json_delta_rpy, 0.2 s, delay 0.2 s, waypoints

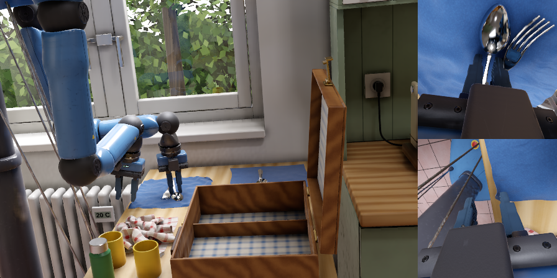R 226 17 41, -17 11 -98, 82 -53 -21, 37. L 396 29 14, 0 0 -100, -96 26 0, 17. Base. Camera -185 -1514 659, 41 87 -28, 89 -45 -10

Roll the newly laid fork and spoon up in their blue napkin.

{"left": {"position": {"x": -0.1, "y": -0.2, "z": 0.4}, "rotation": {"roll": 0.4, "pitch": -0.3, "yaw": -0.5}, "grip": 0.07}, "base": {"forward": 0.0, "left": -0.1, "turn_left": 0.0}}
